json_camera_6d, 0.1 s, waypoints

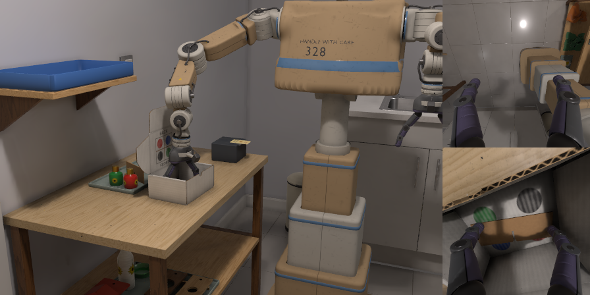R -134 132 1569, -3 95 31, -76 18 -63, 114, tips 0 -67 147, 0 64 148. L 587 -8 1349, 0 96 27, -93 -10 35, 126, tips 0 75 146, 0 -74 147. Base. Camera 574, 0 -96 -27
{"right": {"position": [-0.134, 0.132, 1.569], "rotation": [0.654, 0.256, -0.712, -0.755, 0.180, -0.630], "gripper": 0.114, "thumb": [0.000, -0.067, 0.147], "index": [0.000, 0.064, 0.148]}, "left": {"position": [0.587, -0.008, 1.349], "rotation": [-0.369, 0.253, -0.894, -0.929, -0.103, 0.355], "gripper": 0.126, "thumb": [0.000, 0.075, 0.146], "index": [0.000, -0.074, 0.147]}, "base": [0.000, 0.000, 0.000]}

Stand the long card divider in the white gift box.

{"right": {"position": [-0.134, 0.127, 1.568], "rotation": [0.661, 0.253, -0.706, -0.749, 0.182, -0.637], "gripper": 0.118, "thumb": [0.000, -0.069, 0.147], "index": [0.000, 0.068, 0.147]}, "left": {"position": [0.588, -0.008, 1.349], "rotation": [-0.369, 0.252, -0.894, -0.929, -0.103, 0.355], "gripper": 0.126, "thumb": [0.000, 0.075, 0.146], "index": [0.000, -0.074, 0.147]}, "base": [0.000, 0.000, 0.000]}
